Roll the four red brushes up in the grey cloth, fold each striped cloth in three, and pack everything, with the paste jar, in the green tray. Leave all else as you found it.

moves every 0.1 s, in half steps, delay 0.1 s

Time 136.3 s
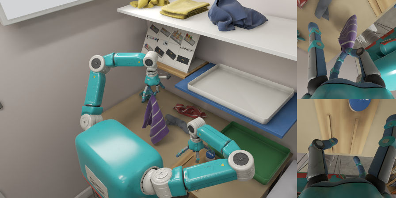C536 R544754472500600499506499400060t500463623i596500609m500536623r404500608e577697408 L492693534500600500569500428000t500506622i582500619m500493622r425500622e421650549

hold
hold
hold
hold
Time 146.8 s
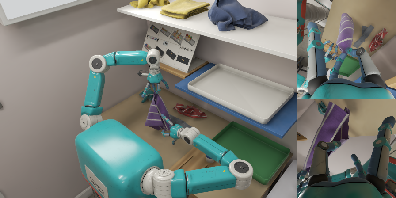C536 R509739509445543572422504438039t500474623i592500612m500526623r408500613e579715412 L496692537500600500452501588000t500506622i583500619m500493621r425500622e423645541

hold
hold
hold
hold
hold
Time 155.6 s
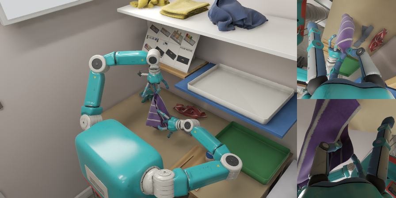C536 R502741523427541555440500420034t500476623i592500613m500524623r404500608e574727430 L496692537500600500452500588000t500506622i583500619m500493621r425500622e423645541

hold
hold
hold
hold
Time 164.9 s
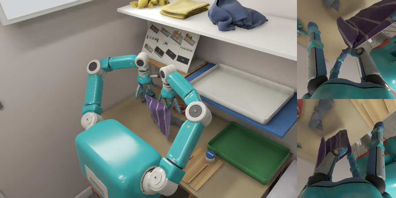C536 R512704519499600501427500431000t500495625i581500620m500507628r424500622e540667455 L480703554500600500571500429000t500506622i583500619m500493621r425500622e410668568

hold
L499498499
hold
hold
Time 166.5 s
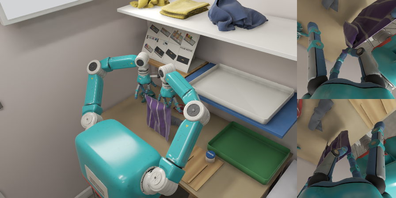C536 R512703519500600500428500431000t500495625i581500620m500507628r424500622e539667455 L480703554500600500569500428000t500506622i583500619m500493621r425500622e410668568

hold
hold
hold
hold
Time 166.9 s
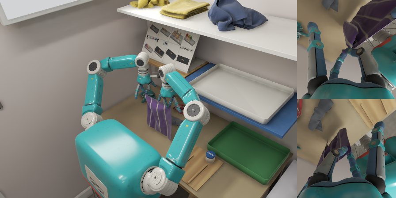C536 R512703519500600500428500431000t500495625i582500620m500507628r424500622e539667455 L480703554500600500569500428000t500506622i583500619m500493621r425500622e410668568

hold
hold
hold
hold
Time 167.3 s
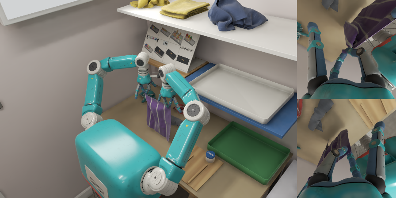C536 R512703519500600500428500431000t500495625i582500620m500507628r424500622e539667455 L480703554500600500569500428000t500506622i583500619m500493621r425500622e410668568

hold
hold
hold
hold
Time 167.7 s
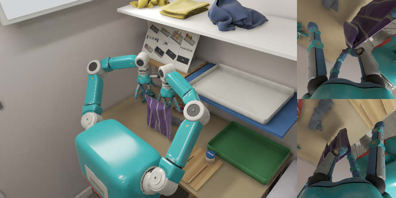C536 R512703519500600500428500431000t500495625i582500620m500507628r424500622e539667455 L480703554500600500569500428000t500506622i583500619m500493621r425500622e410668568

hold
hold
hold
hold
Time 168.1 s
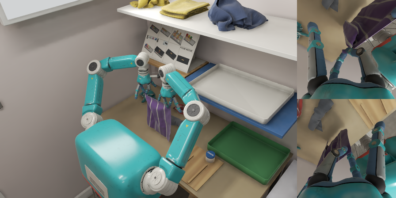C536 R512703519500600500428500431000t500495625i582500619m500507628r424500622e539667455 L480703554500600500569500428000t500506622i583500619m500493621r425500622e410668568

hold
hold
R500496497
R499494499 L499502499496496501500
R499490499 L500510497490488501500
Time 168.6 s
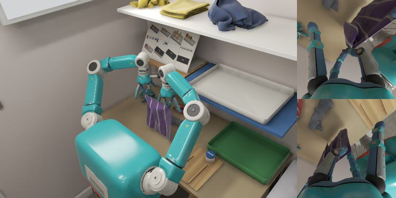C536 R512703519500600500428500431000t500495625i582500619m500507628r424500622e539667455 L480703554500600499569499428000t500506622i583500619m500493621r425500622e410668568

R497488500 L500516497484482501500
R497486500 L500520497479478501500
R496484501 L503520497477476502500
R496484501 L503520497477476502500e493512507
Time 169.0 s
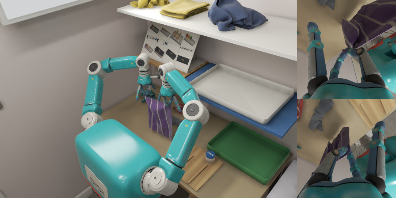C536 R512701520500600500428500431000t500495625i582500619m500507628r424500622e538666455 L480707553500599486579491439000t500506622i583500619m500493621r425500622e409671570

R497484500 L503522494479476501500
R497484500 L503520494479474501500
R496484501 L501522496477476502500
R496486501 L501522496477476502500
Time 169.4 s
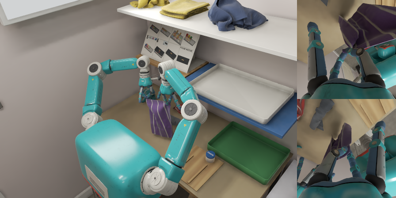C536 R512698520500600500428500431000t500495625i583500619m500507628r424500622e536666456 L481712552503595470589484457000t500506622i583500619m500493621r425500622e407674572

R497486500 L504520493479476501500
R497484500 L507518490479476501500
R497484500 L509516486479476501500
R497484500 L510514485477476500500
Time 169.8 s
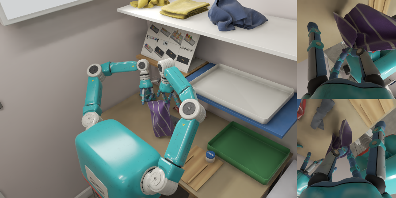C536 R511695520500600499428500431000t500495625i583500619m500507628r424500622e534665456 L483717551509589455595479477000t500506622i583500619m500493621r425500622e405678574

R497484500 L512516486477476500500
R496486501 L512516486477476502500
R497486503 L512516486477476502500
R497486500 L509516486479476501500
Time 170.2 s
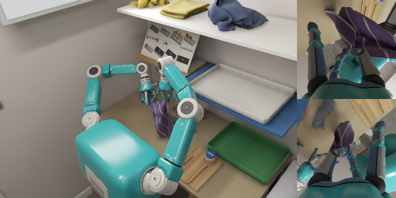C536 R511693521500600499428500431000t500495625i583500619m500507628r424500622e532664457 L486721547517580443598478499000t500506622i583500619m500493621r425500622e403682576

R497484500 L509514486479476501500
R497484500 L510514485477476502500
R496484501 L514512483477474502500
R496486501 L516508479479474501500e491508503
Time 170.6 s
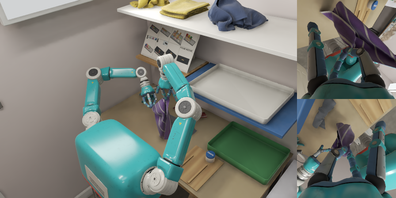C536 R511690521500600499428500431000t500495625i583500619m500507628r424500622e530663458 L489725544528570434596481520000t500506622i583500619m500493621r425500622e401686577

R497486500 L517506478479476501500e493504501
R497484500e487490498 L517504478479476501500
R497484500e483486497 L517504478477476502500
R496484501e484490498 L517504478479476501500
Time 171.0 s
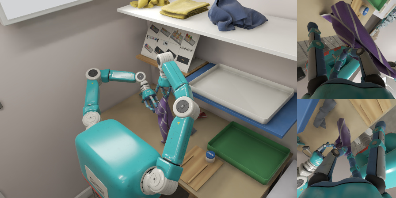C536 R510687522500600500428500431000t500495625i583500619m500507628r424500622e527661458 L494726540540559430590487541000t500506622i583500619m500493621r425500622e399687578

R497486500e487496501 L516504476479476501500
R497486500 L517504478479476501500
R497486500 L516504479480478502500
R496486501 L513502482484482501500
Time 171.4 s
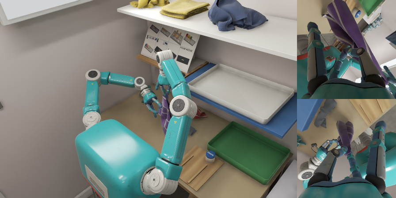C536 R510685522500600499428500431000t500495625i583500619m500507628r424500622e524661458 L498728535552548430581496558000t500506622i583500619m500493621r425500622e398690579

R497490500 L509500486487486501500
R499492499 L506500489492490500500
R499494499 L503498494496494499500
L500498497
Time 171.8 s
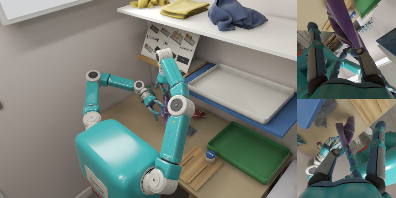C536 R510683522500600499428500431000t500495625i583500619m500507628r424500622e523660459 L500728532559542431576502565000t500506622i583500619m500493621r425500622e398691579

hold
hold
hold
hold
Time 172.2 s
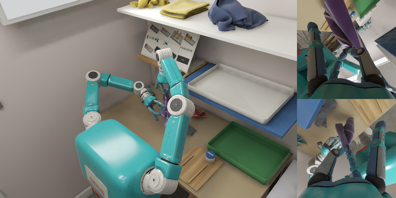C536 R509683522500600500428500431000t500495625i583500619m500507628r424500622e523660459 L500728532559542431575502566000t500506622i583500619m500493621r425500622e398691579

hold
hold
hold
hold
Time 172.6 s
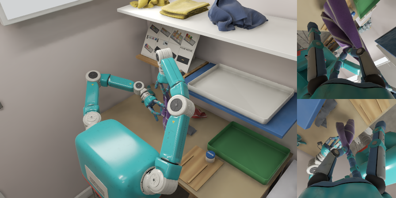C536 R509683522500600500428500431000t500495625i583500619m500507628r424500622e523660459 L500728532559542431575502566000t500506622i583500619m500493621r425500622e398691579

hold
hold
hold
hold
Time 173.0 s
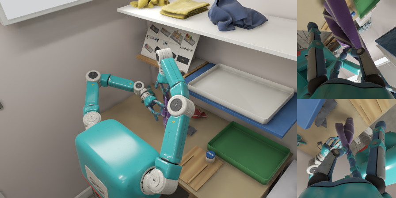C536 R509683522500600500428500431000t500495625i583500619m500507628r424500622e523660459 L500728532559542431575502566000t500506622i583500619m500493621r425500622e398691579

hold
hold
hold
hold
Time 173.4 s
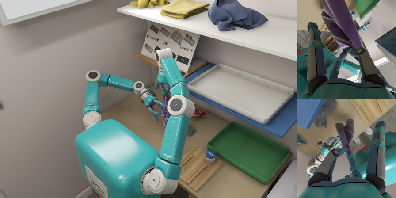C536 R509683522500600500428500431000t500495625i583500619m500507628r424500622e523660459 L500728532559542431575502566000t500506622i583500619m500493621r425500622e398691579

hold
hold
hold
hold
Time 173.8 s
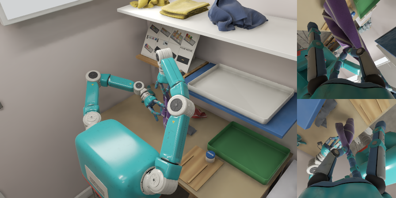C536 R509683522500600500428500431000t500495625i583500619m500507628r424500622e523660459 L500728532559542431575502566000t500506622i583500619m500493621r425500622e398691579

hold
hold
hold
hold
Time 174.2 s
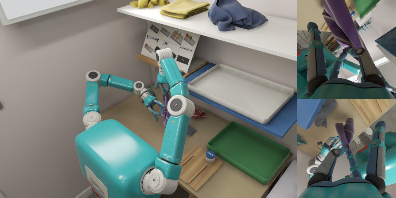C536 R509683522500600500428500431000t500495625i583500619m500507628r424500622e523660459 L500728532559542431575502566000t500506622i583500619m500493621r425500622e398691579

hold
hold
hold
Lt500486491i503500498m500518488r499500500
L497498500t500496496i504500498m500507494r493500496
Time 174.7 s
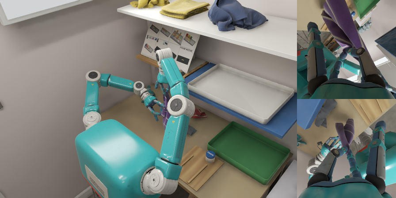C536 R509683522500600500428500431000t500495625i583500619m500507628r424500622e523660459 L500728532559542431575502566000t500506622i583500619m500493621r424500622e398691579

Lt500513500i509500493m500489500r484500491
L497496500t500521501i512500490m500479502
L497496500t500522502m500477504r489500492
L497496500t500513501m500485503r495500496
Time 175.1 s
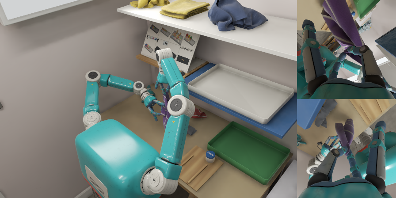C536 R509683522500600500428500431000t500495625i583500619m500507628r424500622e523660459 L500728533559542431575502566026t500521623i591500612m500482622r410500614e397691579

L497496500t500505500m500493501
L496496501t500501500m500498500r496500497
L490494510r497500497
L483492517r497500497
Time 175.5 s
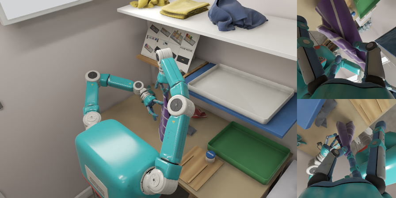C536 R509683522500600500428500431000t500495625i583500619m500507628r424500622e523660459 L499728533559542431575502566045t500529623i596500608m500471623r407500611e396691579

L475490526r497500497
L470490532r498500498
L470504532
L475518526
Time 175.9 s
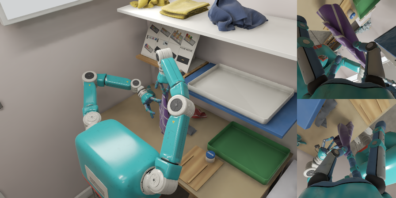C536 R509683522500600500428500431000t500495625i583500619m500507628r424500622e523660459 L494727540559542431575502566045t500529623i596500608m500471623r408500612e389692578

L484528518r496500496
L491532511
L496526504
L496518501
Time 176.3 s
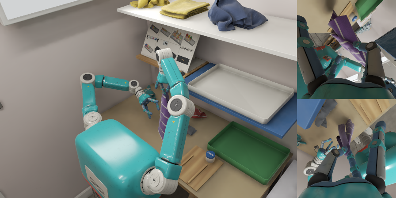C536 R509683522500600500428500431000t500495625i583500619m500507628r424500622e523660459 L491734543559542431575502566045t500529623i596500608m500471623r408500612e388695578

hold
L499500499
hold
hold
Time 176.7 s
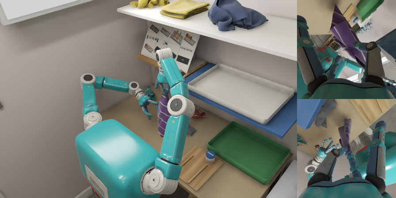C536 R509683522500600500428500431000t500495625i583500619m500507628r424500622e523660459 L491735544559542431575502566045t500529623i596500608m500471623r408500612e388696578

hold
hold
hold
hold
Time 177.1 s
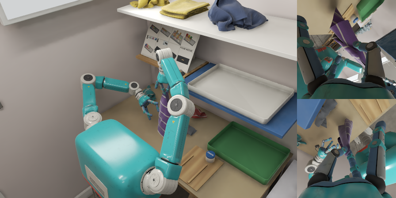C536 R509683522500600500428500431000t500495625i583500619m500507628r424500622e523660459 L491735544559542431575502566045t500529623i596500608m500471623r408500612e388696578

hold
hold
hold
hold
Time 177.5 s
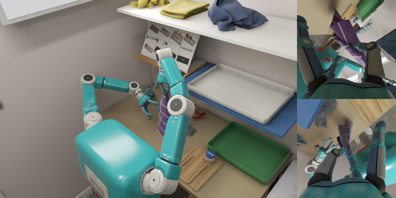C536 R509683522500600500428500431000t500495625i583500619m500507628r424500622e523660459 L491735544559542431575502566045t500529623i596500608m500471623r408500612e388696578

hold
hold
hold
hold
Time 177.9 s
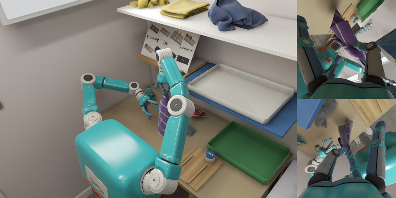C536 R509683522500600500428500431000t500495625i583500619m500507628r424500622e523660459 L491735544559542431575502566045t500529623i596500608m500471623r408500612e388696578

hold
hold
hold
hold
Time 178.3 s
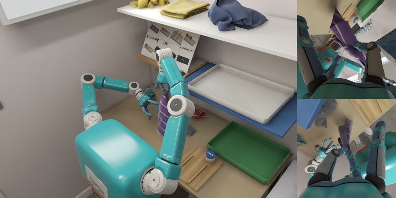C536 R509683522500600500428500431000t500495625i583500619m500507628r424500622e523660459 L491735544559542431575502566045t500529623i596500608m500471623r408500612e388696578

hold
hold
hold
L499504499494504497500
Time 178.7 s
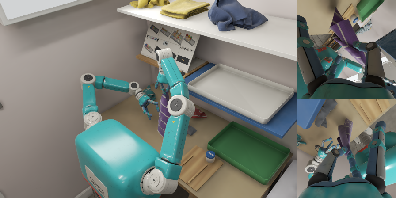C536 R509683522500600500428500431000t500495625i583500619m500507628r424500622e523660459 L491735544559542431575502566045t500529623i596500608m500471623r408500612e388696578

L499510496489506491500
L499518496485508487500
L497522494482510484500
L499526490479512481500
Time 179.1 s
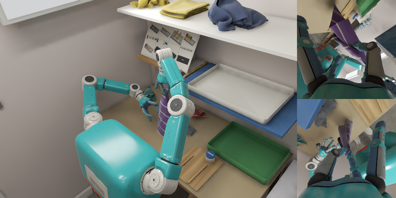C536 R509683522500600500428500431000t500495625i583500619m500507628r424500622e523660459 L490739543558531425579502562045t500529623i596500608m500471623r408500612e389703580

L500526486481510483500
L505524479486508488500
L509520475494504494500
L509514475
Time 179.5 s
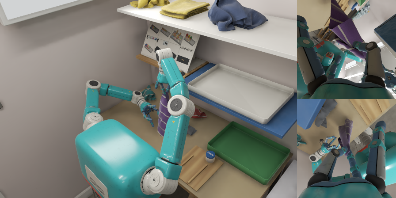C536 R509683522500600500428500431000t500495625i583500619m500507628r424500622e523660459 L491744539555515418583500556045t500529623i596500608m500471623r408500612e393712582

L505508482499500499500e513502502
L502502490e508500500
Re501500499
hold
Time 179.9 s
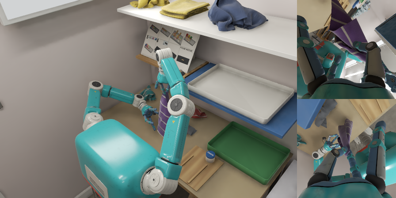C536 R509683522500600500428500431000t500495625i583500619m500507628r424500622e523660458 L493746536555514418583500555045t500529623i596500608m500471623r408500612e395712582

hold
hold
hold
hold
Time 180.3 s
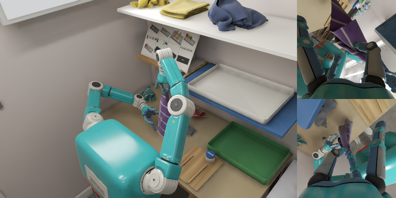C536 R509683522500600500428500431000t500495625i583500619m500507628r424500622e523660459 L493746536555514418583500556045t500529623i596500608m500471623r408500612e395713582

L500498500
hold
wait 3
L499494496499496499500
L499490493496490496500
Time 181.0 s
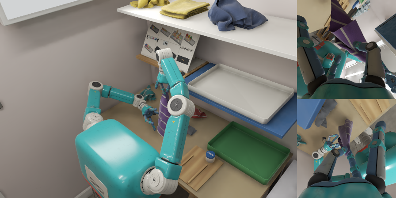C536 R509683522500600500428500431000t500495625i583500619m500507628r424500622e523660459 L493746536555514418583500556045t500529623i596500608m500471623r408500612e394713582

L497484491492486494500
L499482490490482493500
L505482485490482493500
L506482480493486493500
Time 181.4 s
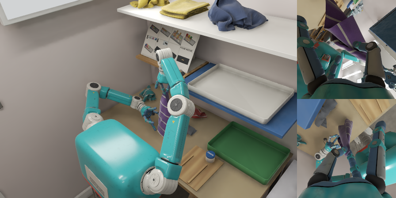C536 R509683522500600500428500431000t500495625i583500619m500507628r424500622e523660459 L493743534565507424576500565045t500529623i596500608m500471623r408500612e389715582

L509486480496492496500
L510490482
L509494483
L506496489
